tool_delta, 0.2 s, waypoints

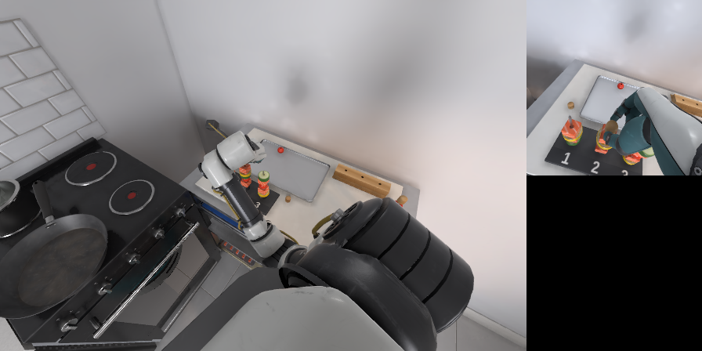R -68 493 476, -31 92 23, 60 0 80, 7, tips 15 32 124, 15 64 125, 7 45 63, -10 42 56, -22 42 51. Base. Head -43 50. Camera 689, 0 77 64, 100 0 0

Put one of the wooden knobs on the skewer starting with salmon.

R498500503500500500493t500508498i501492498m500500500r500501499l500500500 B500500501
